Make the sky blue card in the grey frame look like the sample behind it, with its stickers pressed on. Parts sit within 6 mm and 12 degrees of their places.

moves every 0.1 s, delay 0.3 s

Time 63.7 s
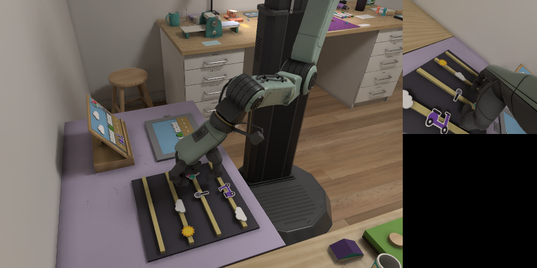C536 R497638384499600501405500468025t523526629i522586630m508552589r487548580e575602466

R501505500
hold
hold
R499500501
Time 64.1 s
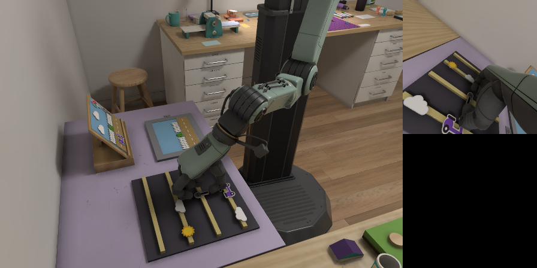C536 R499642380501600501405501467025t523526629i522586630m508552589r487548580e575600463

Rt500501500i500499500
Rt500505500i501495500
hold
Ri501495500
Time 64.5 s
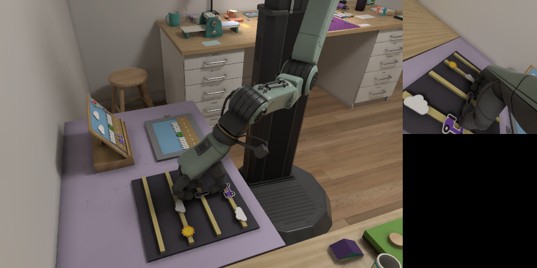C536 R499642380501600500405501467025t523526629i522586630m508552589r487548580e575600463

Rt500498500i500498500
Rt500500499i500499499m500500499r500500499
Rt500503499i500497499m500500496r500500496
Rt500504499
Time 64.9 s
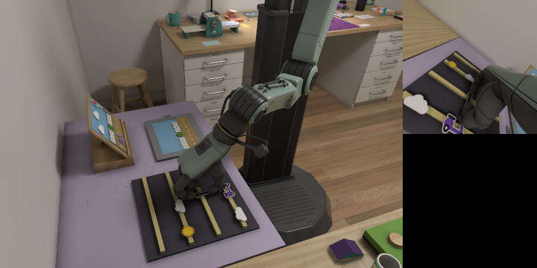C536 R499642380501600500405501467018t522529629i523581630m508552589r487548580e575600463

Rt500504499m500500496r500500496
Rt500504499i500496499m500500496r500500497
Ri501496499m500500496r500500497
Rm500500496r500501497
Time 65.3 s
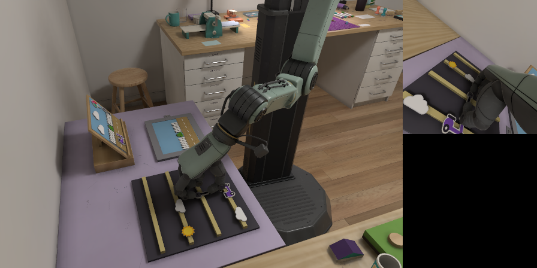C536 R499642380501600500405501467017t522530629i523580630m508552585r487548576e575600463

Rm500500497r500501497
R501499500
R501496500m500501498r500501498
R500492500
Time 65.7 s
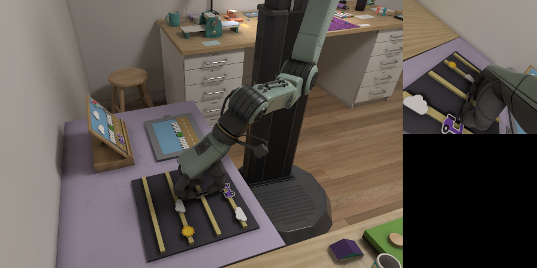C536 R499642380501600500405501467017t522530629i523580630m508552581r487549572e575600463

R500490500
R500493500
R500497500
hold
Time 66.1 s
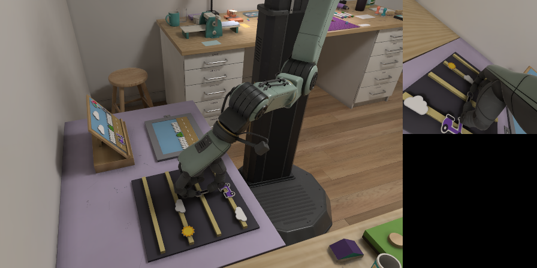C536 R499640380501600500405501467017t522530629i523580631m508553578r487550570e575600463

hold
R496497512
R492495526
R489496539500500499500
R486498547
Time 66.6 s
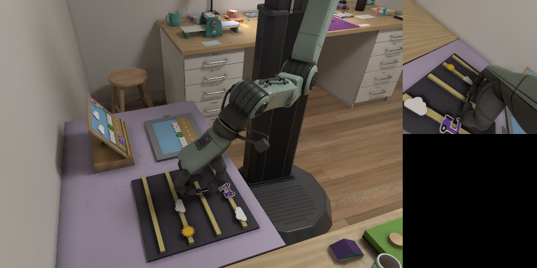C536 R499639380501600500405501467017t522530629i523580631m508553578r487550570e574600462

R485500550
R486500550501500499500
R486500550
R485500550
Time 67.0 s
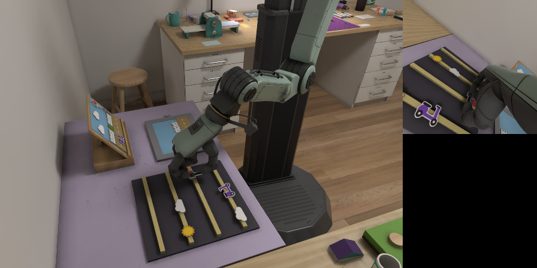C536 R494637395502600500405502467017t522530629i523580631m508553578r487550570e575603471

R485500551501501499500
R485500550
R485500550
R485500550
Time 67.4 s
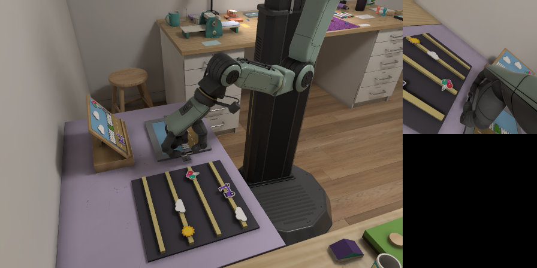C536 R487637417502600500406502467017t522530629i523580631m508553578r487550570e578606481

R486501550
R485500550501501499500
R485503550
R486507546
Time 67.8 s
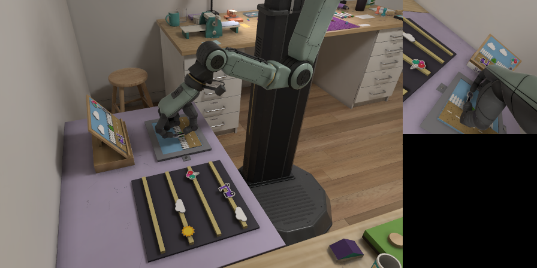C536 R480637440504600501405504468017t522530629i523580631m508553578r487550570e579607488

R490512534
R495513520501500500500
R499509508
R499503502
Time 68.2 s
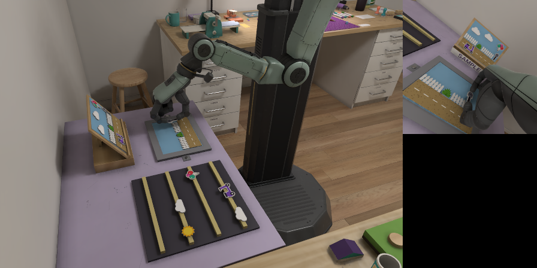C536 R474638461505600501405505468017t522530629i523580631m508553578r487550570e578607493

R500501500
hold
hold
hold
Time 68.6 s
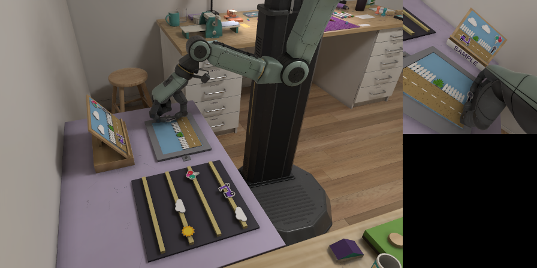C536 R472642467505600502405505468017t522530629i523580631m508553578r487550570e578607495

R500502500500501500500
R500504500t500502499
R501503500t500501500i500499500
Rt500499500i500501500
R500500500
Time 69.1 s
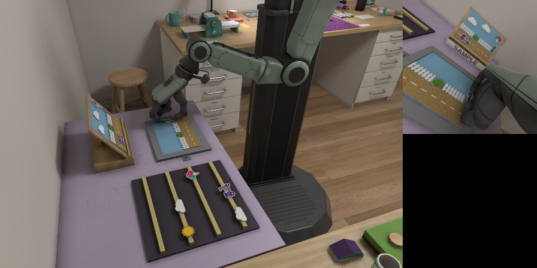C536 R472643467505600502405505469017t522530629i523580631m508553578r487550570e578607494

Rt500498500i500502500
Rt500496500i499504500m500499504r500499504
Ri499505500m500500507r500499506
Rm500499508r500499507
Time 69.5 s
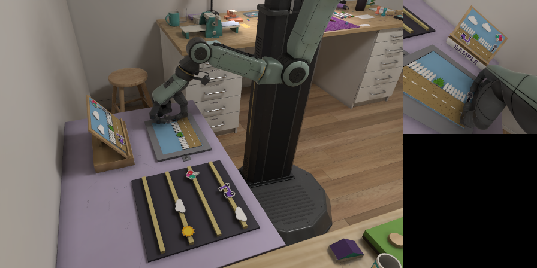C536 R472644467505600502405505469019t522530629i523581631m508553578r487550570e578608495

Rm500500506r500499505
hold
Rt500501500
hold
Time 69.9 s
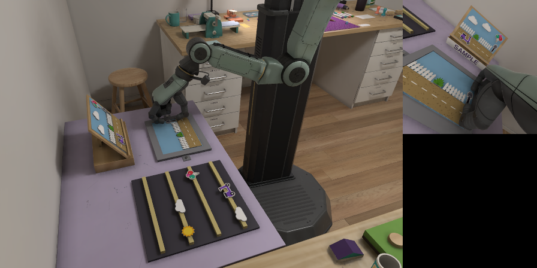C536 R472644467505600502405505469024t522526629i522586631m508552586r487549576e578608495

hold
R500497500
R499494500m500500501r500500501
R493495498498501505500
R487498497497501510500m500500502r500500501
R485499496497500512500r500500501
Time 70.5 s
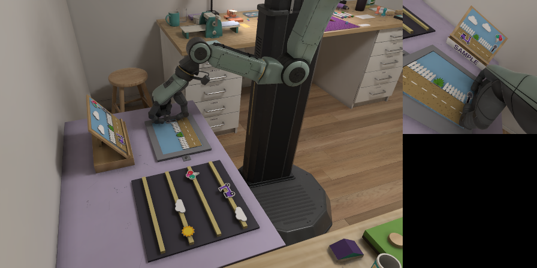C536 R472643467505600502405505469024t522527629i522586631m508552588r487548578e578608494

R485499496497500511500
R491502497498500507500
R497503499
R500503500
